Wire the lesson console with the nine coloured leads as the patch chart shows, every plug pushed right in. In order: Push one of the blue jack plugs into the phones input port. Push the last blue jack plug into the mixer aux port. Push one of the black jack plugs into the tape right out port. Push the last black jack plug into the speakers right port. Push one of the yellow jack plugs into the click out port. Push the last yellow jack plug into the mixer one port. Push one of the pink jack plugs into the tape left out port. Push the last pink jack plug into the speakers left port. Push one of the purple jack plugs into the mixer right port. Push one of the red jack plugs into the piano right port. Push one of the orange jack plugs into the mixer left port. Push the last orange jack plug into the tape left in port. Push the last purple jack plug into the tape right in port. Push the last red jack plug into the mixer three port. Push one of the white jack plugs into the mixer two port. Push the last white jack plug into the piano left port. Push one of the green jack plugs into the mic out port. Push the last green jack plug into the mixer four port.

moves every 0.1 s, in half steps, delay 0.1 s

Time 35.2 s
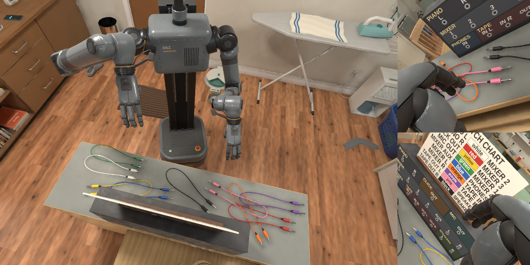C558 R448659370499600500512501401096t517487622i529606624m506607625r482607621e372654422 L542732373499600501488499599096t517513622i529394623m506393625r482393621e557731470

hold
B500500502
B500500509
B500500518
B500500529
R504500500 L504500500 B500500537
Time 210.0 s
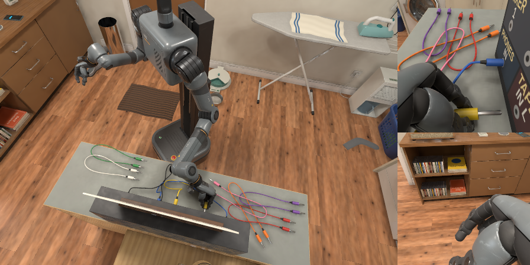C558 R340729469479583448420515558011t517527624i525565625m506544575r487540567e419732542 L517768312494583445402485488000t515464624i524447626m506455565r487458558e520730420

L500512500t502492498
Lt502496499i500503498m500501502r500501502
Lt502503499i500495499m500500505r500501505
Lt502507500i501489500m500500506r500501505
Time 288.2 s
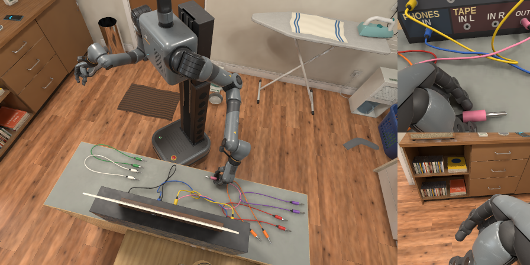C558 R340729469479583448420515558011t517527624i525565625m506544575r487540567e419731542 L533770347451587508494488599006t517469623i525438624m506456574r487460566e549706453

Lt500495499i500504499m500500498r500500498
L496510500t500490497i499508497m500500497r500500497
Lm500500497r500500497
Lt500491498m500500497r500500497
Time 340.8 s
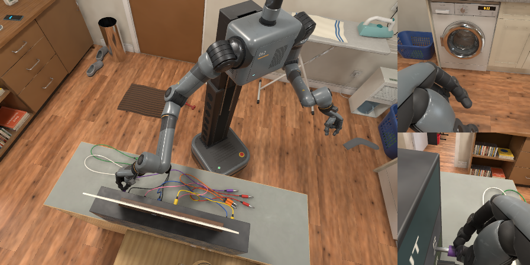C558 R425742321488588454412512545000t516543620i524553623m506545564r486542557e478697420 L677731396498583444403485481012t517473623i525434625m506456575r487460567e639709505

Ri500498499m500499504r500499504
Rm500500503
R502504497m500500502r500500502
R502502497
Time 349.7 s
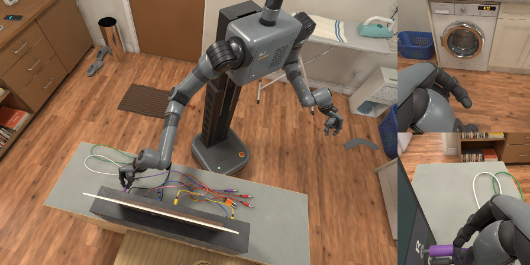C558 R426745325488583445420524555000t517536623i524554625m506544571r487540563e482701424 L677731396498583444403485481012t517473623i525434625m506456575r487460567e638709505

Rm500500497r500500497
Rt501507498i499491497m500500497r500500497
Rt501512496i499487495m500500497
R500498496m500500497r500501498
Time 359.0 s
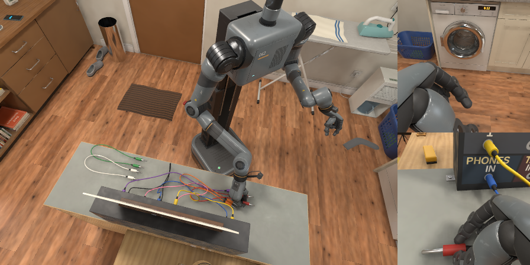C558 R566766315547586478438514422000t515535623i525559624m506545564r486542557e502711416 L677731396498583444403485481012t517473623i525434625m506456575r487460567e638709505

R509450504500504500500t503505499i499494498
R508440503500510500500m500500501
R502436504500518500500r500499501e512504500
R492434505499526502500t502507498
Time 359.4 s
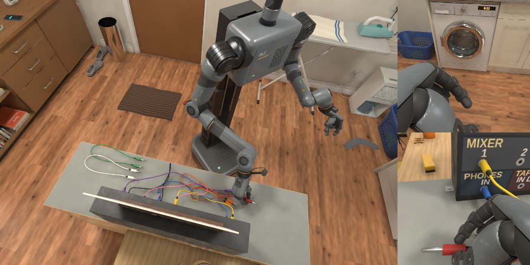C558 R567754316545586475433514427001t516534624i525559625m506545564r486543557e504711417 L678731396498583444403485481012t517473623i525434625m506456575r487460567e638709505

R484436506499530502500t502509497i499492497
R477440506500534500500t502510497i499491497m500500499r500501499
R474442507500536500500t503511497i499489496
R473444509500538500500t503513496i499488495e530506498
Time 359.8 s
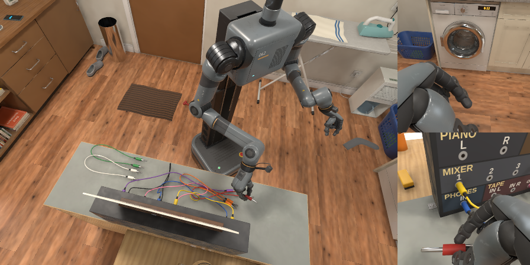C558 R562741317538586464417514445001t516535623i525559624m506545564r486543557e510713418 L677731396498583444403485481012t517473623i525434625m506456575r487460567e638709505

R473446509500538500500t503514496i499486495e527504491
R472450506500538500500e520502480
R471456505499538502500e511500472
R466466504499538502500e512500477
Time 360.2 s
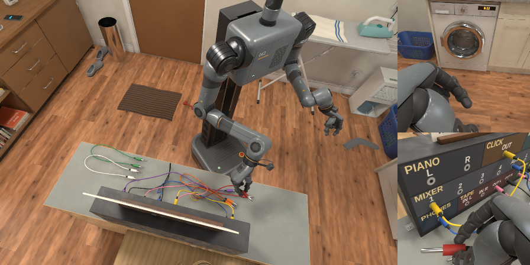C558 R557731318528585456407514467000t516535623i525558625m506545563r486543556e513713417 L678731396498583444403485481012t517473623i525434625m506456575r487460567e638709505

R465478503502536501500e520500487
R468488501502532501500e520500491
R473496502499524502500t504509497i499491496e513502494
R484500499499514502500t504505499i500494498e507502497
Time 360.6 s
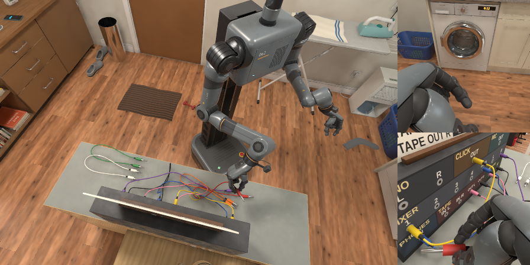C558 R549727319516586451401514491000t516535623i525558625m506545563r486543556e517713413 L678731396498583444403485481012t517473623i525434625m506456575r487460567e638708505

Rm500500501
Rr500499501
Rt501507498
R499500502
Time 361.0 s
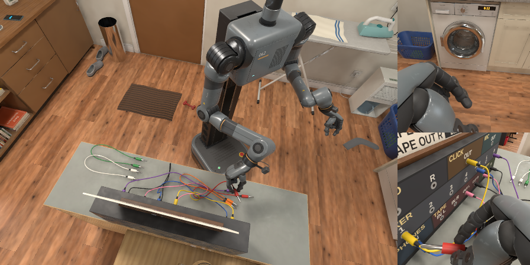C558 R548727318514585450401513495002t518534624i525559625m506545564r487542557e517714413 L678731396498583444403485481012t517473623i525434625m506456575r487460567e638709505

R490500501501508498500
R478500500503516499500
R468502498504524500500
R461502498504530500500
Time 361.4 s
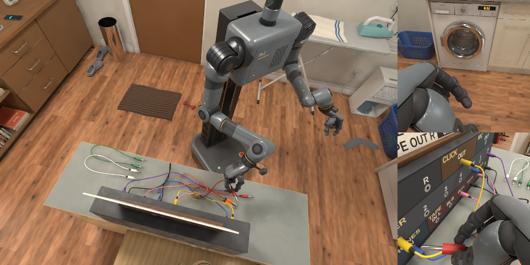C558 R543727318509586450401513506001t517534624i525559625m506545564r487542557e519714412 L678731396498583444403485481012t517473623i525434625m506456575r487460567e638709505

R459502497504534500500
R459502497504534500500
R457502496503532502500e535500489
R458502495503532502500e552498493
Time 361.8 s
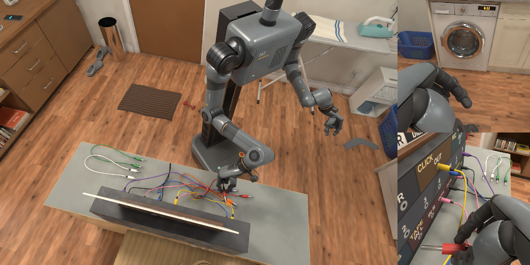C558 R534727317497588452406513530001t517534624i525559625m506545564r487542557e525714409 L677731396498583444403485481012t517473623i525434625m506456575r487460567e638709505

R462502492506528502500t502507498e555496488
R465498487506524502500e548492481
R474496481506518502500t502506498e536490473
R482494476504510500500e525490469
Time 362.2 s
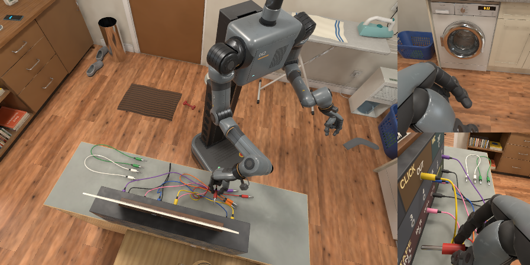C558 R527727315489589457412511546001t517534624i525559625m506545564r487542557e534713407 L678731396498583444403485481012t517473623i525434625m506456575r487460567e638709505

R488492478504504500500e515492474
R494494484e507494481
R498496492
hold
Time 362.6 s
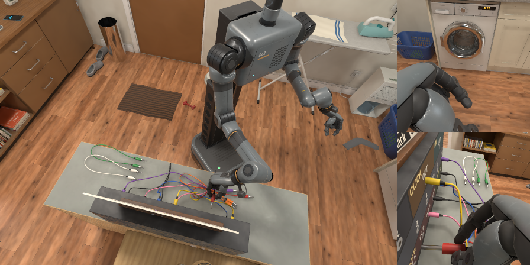C558 R524726311487591460413510549001t517534623i525559625m506545564r487542557e537711401 L678731396498583444403485481012t517473623i525434625m506456575r487460567e638709505

hold
hold
R497500493
R496498488497500501500
R496498481
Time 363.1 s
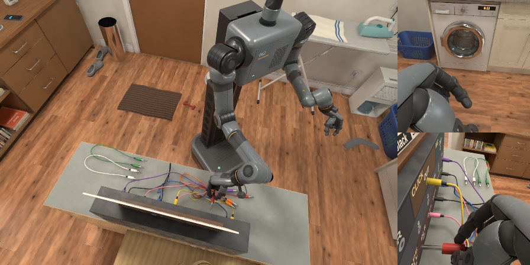C558 R524726310487590459413510549001t517534623i525559625m506545564r487542557e537710400 L678731396498583444403485481012t517473623i525434625m506456575r487460567e638709505

R495498478494498501500
R496500481
R496500483
R497500486
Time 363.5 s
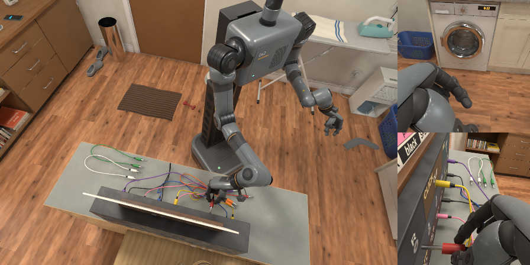C558 R523726305487589456413511548001t517534623i525559625m506545564r487542557e537710398 L677731396498583444403485481012t517473623i525434625m506456575r487460567e638709505

R498500489
hold
hold
hold
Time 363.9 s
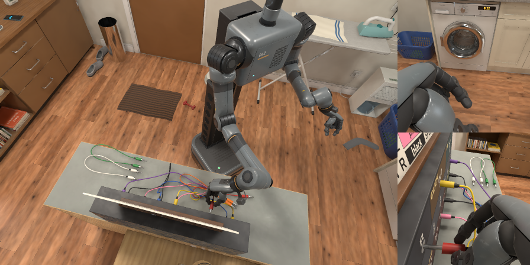C558 R523726304487589456413511548001t518534623i525559625m506545564r487542557e537709396 L678731396498583444403485481012t517473623i525434625m506456575r487460567e638709505

R499500497
R498502492
R497502486
R499502487
hold
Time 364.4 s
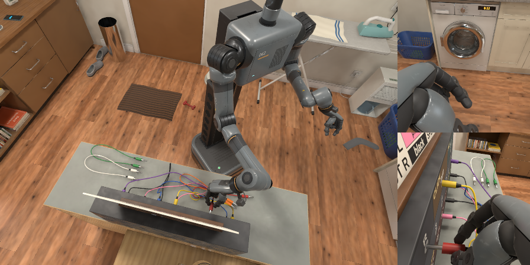C558 R522726302487589457413511548001t517534623i525559625m506545564r487542557e537708395 L678731396498583444403485481012t517473623i525434625m506456575r487460567e638709505

R499500497t501507498
Rt501508498i499491497
Rt501509497i499490496
Rt502513497i499487495
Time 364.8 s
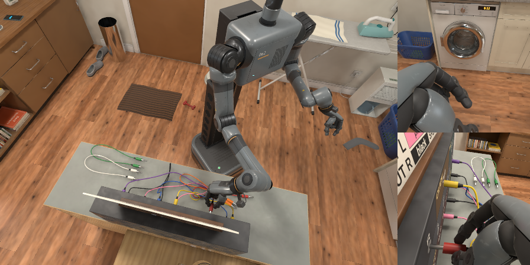C558 R522726302487589456413511548001t517535623i525559625m506545564r487542557e537708395 L678731396498583444403485481012t517473623i525434625m506456575r487460567e638709505

R499500497t503518494i498482492
R500500496t504520493i499481491m500500499r500501499
R500500493i498480491
R499500490
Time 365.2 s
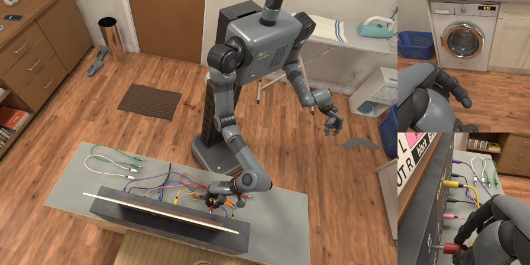C558 R522726301487589457413511548000t516536623i525558624m506545564r486543557e537708394 L677731396498583444403485481012t517473623i525434625m506456575r487460567e638709505

R499500487
R500500486
R500502488
hold
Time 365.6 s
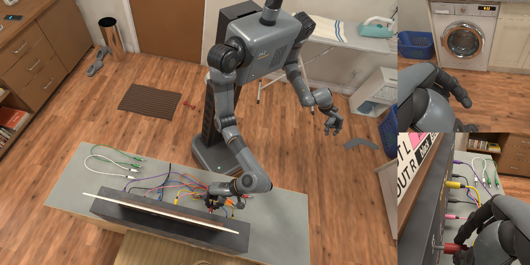C558 R522726300487589457413511549000t515536623i524558624m506545563r486543556e537708393 L677731396498583444403485481012t517473623i525434625m506456575r487460567e638709505

hold
R501500498t505517494i498482492
R500500500t504512496i499487495
Rt501504499i499496499
Rt499500500i500501500
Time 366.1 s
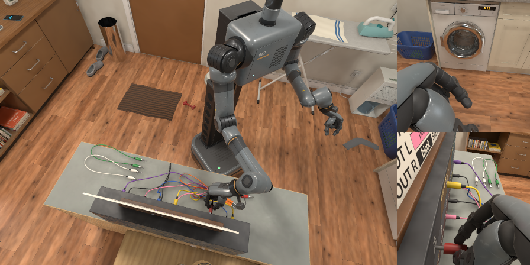C558 R522726300487589456413511548000t516536623i525558624m506545563r486543556e537708393 L677731396498583444403485481012t517473623i525434625m506456575r487460567e638709505

Rt500499500i500501500
Rt500498500i500501500
Ri500501500
hold
Ri500500499
R502500501
R502500508495504497500
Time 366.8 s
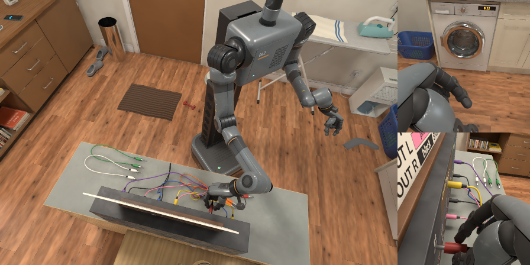C558 R522726300487589456413511548004t515533623i525561624m506545563r486543556e537708393 L678731396498583444403485481012t517473623i525434625m506456575r487460567e638709505

R503502514491508496500
R503504518486512496500
R503504521484512495500
R501504517485510493500
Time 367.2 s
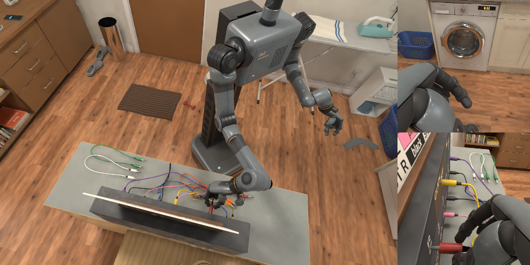C558 R523726302487586450417518552004t515533623i525561624m506545563r486543556e538709398 L678731396498583444403485481012t517473623i525434625m506456575r487460567e638709505

R501506513490508494500
R500504507495506497500t501498500i500500501m500499505r500498504
Rm500500506r500497506
Rm500500506r500498507
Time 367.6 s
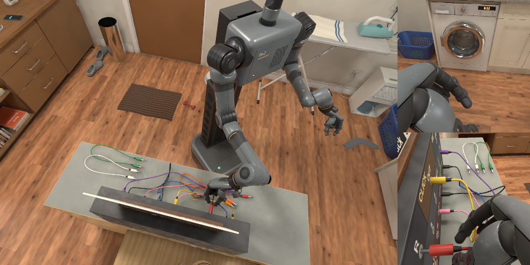C558 R523727304487583446420524555004t516532623i525561625m506544566r487542559e539710401 L678731396498583444403485481012t517473623i525434625m506456575r487460567e638709505

Rt501503500i500498500m500500507r500499507
Rt501505500i500495500m500499506
hold
Rt500504500i499495500
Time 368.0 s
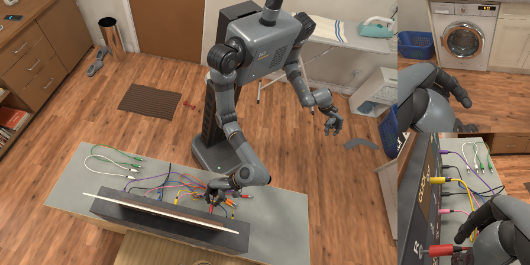C558 R523727304487583446420524555000t517534624i525558625m506544574r487540566e539710401 L678731396498583444403485481012t517473623i525434625m506456575r487460567e638709505

Rt500504500i500495500
Rt500505500
Rt501503499i500496498
Rt501507497i499493496m500500497r500500498
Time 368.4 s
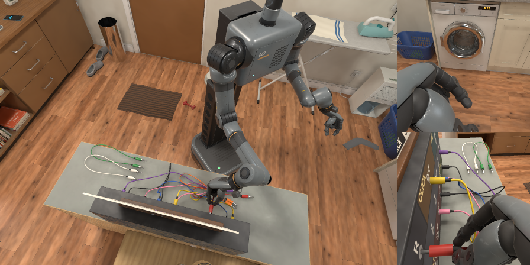C558 R523727304487583446420524555000t516536624i524556626m506544575r487540567e539710401 L678731396498583444403485481012t517473623i525434625m506456575r487460567e638709505

Rt501510496i499490495r500500497
Rt501512496i499488496m500500497
R500500500m500500497r500500497
Rt502511497i499489496m500500497r500500497
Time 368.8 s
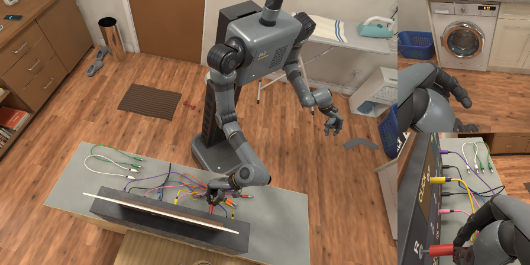C558 R523727304487583446420524555000t516537623i524554625m506544572r487540564e539710401 L678731396498583444403485481012t517473623i525434625m506456575r487460567e638709505

Rm500500497r500500497
Rt502513496i499487495m500500497r500500497
R499500497t503519493i498482492m500500497r500500497
R499498494t503520493i498481491m500500497
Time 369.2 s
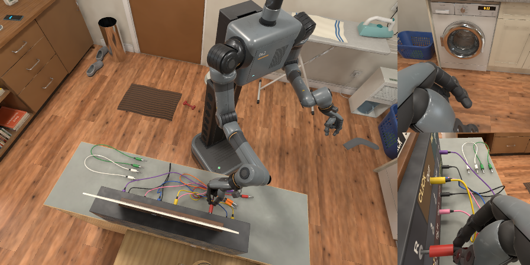C558 R523727304487583446420524555000t516538623i524554625m506544568r487540560e539710400 L678731396498583444403485481012t517473623i525434625m506456575r487460567e638709505

R499498490m500500497r500501498
R500500486t504519493i498480491
R499500480
R499500476t505519493m500501499r500501499
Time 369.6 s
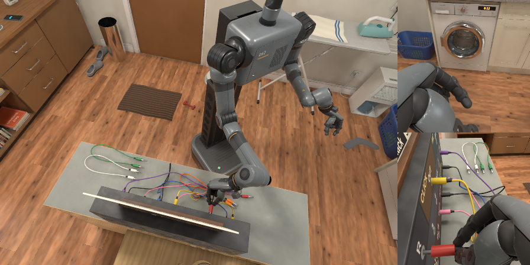C558 R523727303487583446421524556000t514540623i524554625m506544564r487541558e539709399 L678731397498583444403485481012t517473623i525434625m506456575r487460567e638709505

R498502473
R500504471
R499502476
R500504478
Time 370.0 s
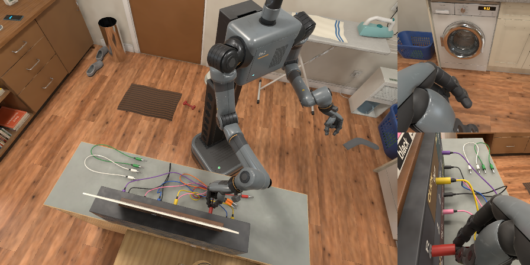C558 R522726301487583446421524556000t514541623i524555626m506545564r487542557e539708396 L677731397498583444403485481012t517473623i525434625m506456575r487460567e638709505

R499504480
hold
hold
R500504488
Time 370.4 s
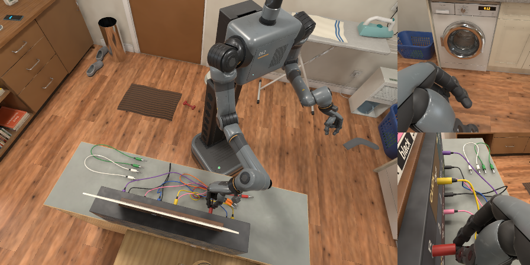C558 R522726300487583447421523557000t513541623i524555626m506545564r487542557e539708395 L678731397498582443403485481012t517473623i525434625m506456575r487460567e638709505

R502504497i498478490r500501500
R502504497t505510496i499485493m500500502r500500502
Rt503497500i500499498m500499507r500499505
R504502498t503488500i501509499m500500508r500498509
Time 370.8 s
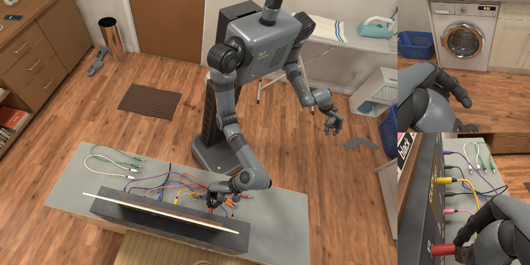C558 R522726301487583446421524556000t514540623i524555625m506545565r487542558e540709397 L677731396498583444403485481012t517473623i525434625m506456575r487460567e638709505

Rt502487501i501511500m500500506r500498507
Rt502488501i501510500m500500505r500499505
R500500500t500495500i500504500
R500494507t500499500
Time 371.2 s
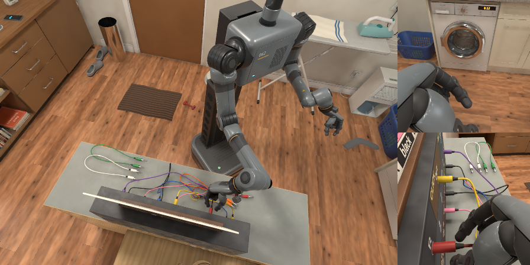C558 R523727300487583446420524555012t517527624i525567625m506544574r487540566e540709397 L678731396498583444403485481012t517473623i525434625m506456575r487460567e638709505

R502486516i500499500
R505474525t500501500
R509466534500498500500
R511466535500494500500
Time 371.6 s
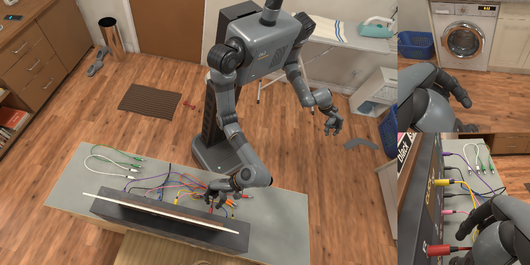C558 R524723304487583446420524555012t517527624i525566625m506544575r487540567e540710400 L678731396498583444403485481012t517473623i525434625m506456575r487460567e638709505

R509472534500488500500
R512484526501478503500e479512532
R510494521501470503500e459514533
R511500516501466503500e451514532
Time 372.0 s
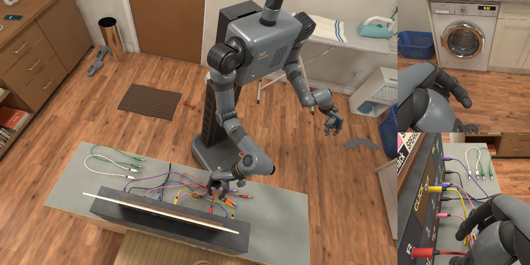C558 R526718311493583444413523545011t517527623i525566625m506544575r487540567e536712407 L678731396498583444403485481012t517473623i525434625m506456575r487460567e638709505

R510504514501464503500e454512535
R510506514501462503500e463508538
R510506514502464501500e468506539
R511510512502464501500e465504539
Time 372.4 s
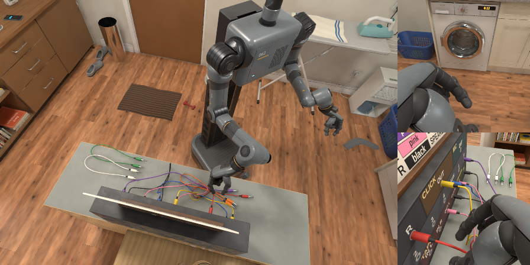C558 R529719314506583445404521520011t517527623i525566625m506544575r487540567e527714415 L677731396498583444403485481012t517473623i525434625m506456575r487460567e638709505

R511512512499464502500e451502535
R510512511499464502500e434498529
R510512511501462503500e425494523
R511514509501462503500e427488522
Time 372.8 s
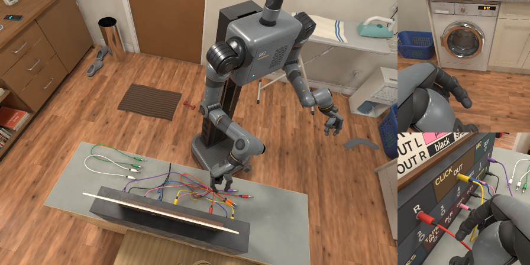C558 R532721317519583448402519493011t517527623i525566625m506544575r487540567e514714421 L678731396498583444403485481012t517473623i525434625m506456575r487460567e638709505

R511518509501464503500e439488525
R511520509501464503500
R512526508502462501500e472492537
R509536504502462501500
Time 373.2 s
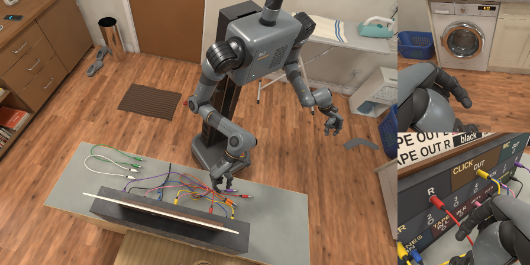C558 R535726319531584456407516467011t517527623i525566625m506544575r487540567e504712427 L677731396498583444403485481012t517473623i525434625m506456575r487460567e638709505

R509546501499464502500
R508560498499464502500
R508574495501464503500
R509582494501464503500e463484505
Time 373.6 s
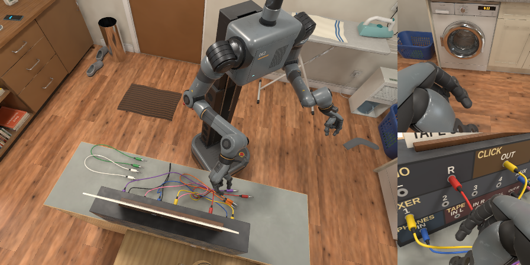C558 R538737320540585466419515443011t517527623i525566625m506544575r487540567e497709431 L677731396498583444403485481012t517473623i525434625m506456575r487460567e638709505

R510584495499466502500e468486498
R511576498499474502500e481492497
R512564500500482500500
R511544502500490500500
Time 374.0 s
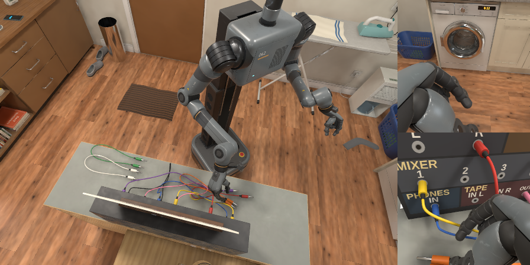C558 R540754319545586475434513426011t517527623i525566625m506544575r487540567e493707431 L677731396498583444403485481012t517473623i525434625m506456575r487460567e638709505

R507524504
R503510502
hold
hold
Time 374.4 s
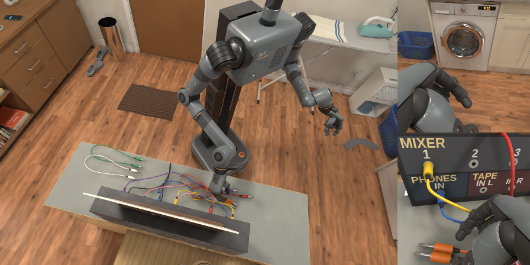C558 R542759320546586476436513424011t517527623i525566625m506544575r487540567e493707431 L678731396498583444403485481012t517473623i525434625m506456575r487460567e638709505

hold
R517504496500502500500
R536508492499504497500
R551512490499506497500
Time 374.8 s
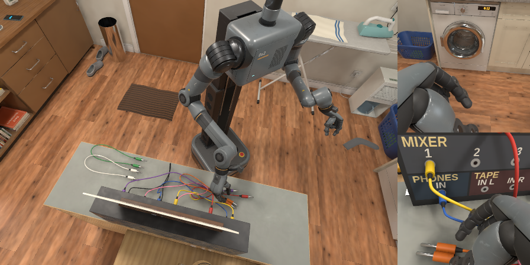C558 R544760319546585476435513425011t517527623i525566625m506544575r487540567e494708431 L677731396498583444403485481012t517473623i525434625m506456575r487460567e638709505

R554512490499506497500
R547514490498506496500
R538516493498506496500
R521520497
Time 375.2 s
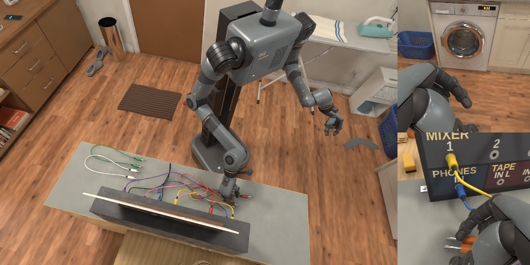C558 R555763317547584472432515428011t517527623i525566625m506544575r487540567e505712428 L678731396498583444403485481012t517473623i525434625m506456575r487460567e638709505

R506522499
R494522494
R491516487
R489508488
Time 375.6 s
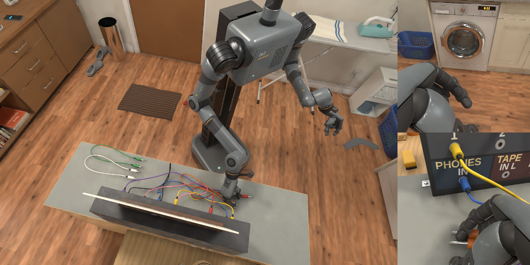C558 R555767316547584472432515429011t517527623i525566625m506544575r487540567e506712426 L678731396498583444403485481012t517473623i525434625m506456575r487460567e638709505

R487502491e489496491
R483500504
R482500517t500502500i500498500
R478500519t500503500r500500499
